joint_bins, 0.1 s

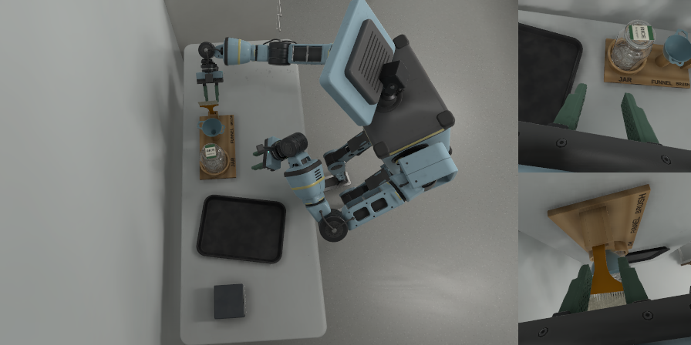R joints 79 38 -15 38 -92 97 89, 617 -418 117, 21 78 -60, -96 26 1, 34. L joints 94 12 -61 107 -140 97 51, 544 -28 251, 57 -24 -78, -40 -92 -1, 45. Torso joints 407. Base. Camera 694 483 1562, -10 -33 -94, -95 33 -1

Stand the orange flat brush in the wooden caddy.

117 133 138 151 127 134 133 79 128 128 128 128 128 128 128 107 128 128 128 128
